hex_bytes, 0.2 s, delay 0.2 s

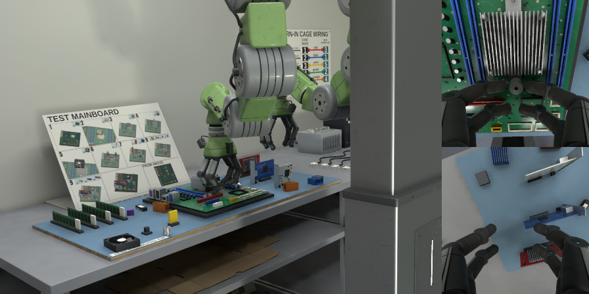R 178 279 1699, 0 100 0, -87 0 -48, 56, tips 19 -36 146, 18 36 147, -18 36 147, -18 -36 147. L -13 357 1451, 0 100 0, 75 0 66, 25, tips 18 20 130, 18 -20 131, -18 -13 130, -18 13 129. Base. Camera 1258, -1 16 99, 100 4 0

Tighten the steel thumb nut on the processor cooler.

8008008008008008008E48008008008008008008008008008008008008088117FF7FE8166E7CDD8008008008008008008007F3800800800800800800800
